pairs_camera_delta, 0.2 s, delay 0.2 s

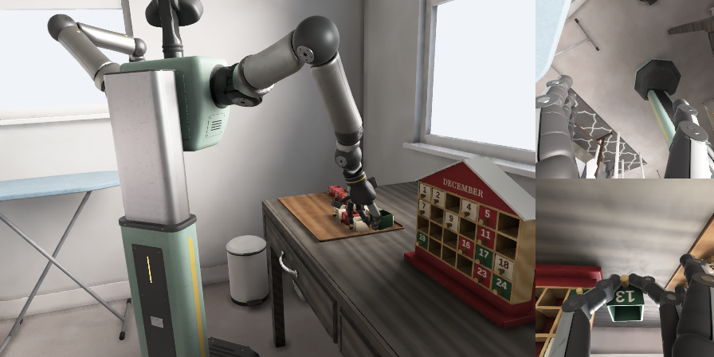R 314 137 1113, 38 86 33, -38 -18 91, 7, tips 0 -13 145, 23 77 145, 0 11 146, -23 78 145. L -552 -272 1652, 5 97 24, 91 5 -41, 126, tips 0 76 145, 23 -74 147, 0 -74 147, -23 -74 147. Base. Camera 1303, -5 -97 -24

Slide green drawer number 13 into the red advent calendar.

R: position x=+24 y=+17 z=-83 rotation rx=+0.6 ry=-1.1 rz=-2.1 grip=-7 thumb thumb_x=+0 thumb_y=+10 thumb_z=-3 index index_x=+0 index_y=+0 index_z=+0 middle middle_x=+0 middle_y=-15 middle_z=-6 ring ring_x=+0 ring_y=+0 ring_z=+0 | L: position x=+0 y=+0 z=-1 rotation rx=+0.0 ry=+0.0 rz=+0.0 | base forward=+0 left=+0 turn_left=+0.0
